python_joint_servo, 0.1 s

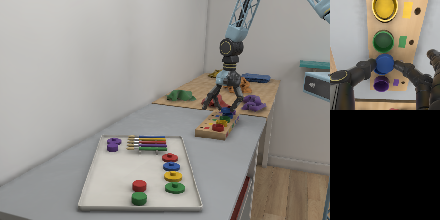R joints 53 36 -1 124 1 19 -25, 366 -427 91, 0 -1 -100, 86 -50 1, 34, tips 0 -30 175, 30 95 176, 0 28 177, -30 100 175. Torso joints 553. Base. Camera 962 1181 510, -18 -95 -25, -98 18 4
arm.servo_j([0.926, 0.637, -0.023, 2.173, 0.023, 0.324, -0.439])
arm.gripper.move(0.034)
arm.move_thumb(0.000, -0.030, 0.175)
arm.move_index(0.030, 0.095, 0.176)
arm.move_middle(0.000, 0.028, 0.177)
arm.move_ring(-0.030, 0.100, 0.175)
torso.move(0.553)
base.move(0.000, 0.000, 0.000)

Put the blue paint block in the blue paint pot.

arm.servo_j([0.970, 0.653, -0.023, 2.156, 0.012, 0.323, -0.473])
arm.gripper.move(0.020)
arm.move_thumb(0.000, -0.022, 0.174)
arm.move_middle(0.000, 0.017, 0.174)
arm.move_ring(-0.030, 0.100, 0.174)
